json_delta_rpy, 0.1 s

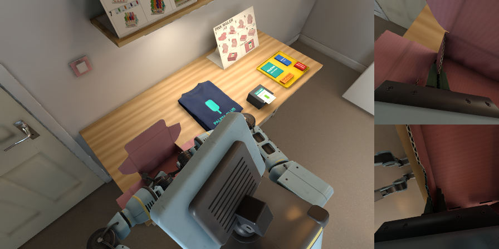R 431 -57 27, 0 2 -100, 100 0 0, 3. L 536 104 34, 60 17 -78, 26 -97 -2, 3. Base. Camera 162 177 1090, 41 -36 -84, -66 -75 0

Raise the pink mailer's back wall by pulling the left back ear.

{"right": {"grip": 0.00}, "left": {"position": {"x": -0.1, "y": -0.1, "z": -0.7}, "grip": 0.00}}
